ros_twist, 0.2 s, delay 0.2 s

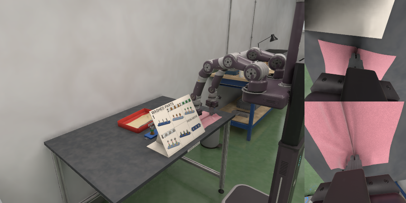R 484 -100 14, 0 1 -100, 100 -5 0, 3. L 492 135 13, 1 0 -100, 100 -5 1, 2. Base. Camera -364 1433 761, 67 -66 -34, -71 -70 -4

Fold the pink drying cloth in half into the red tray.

right_twist: {linear: {x: 0.001, y: -0.005, z: 0.026}, angular: {x: 0.00, y: 0.00, z: 0.00}}
right_gripper: {position: 0.003}
left_twist: {linear: {x: 0.004, y: -0.002, z: 0.024}, angular: {x: 0.00, y: 0.00, z: 0.00}}
left_gripper: {position: 0.003}
cmd_vel: {linear: {x: 0.000, y: 0.000}, angular: {z: 0.00}}
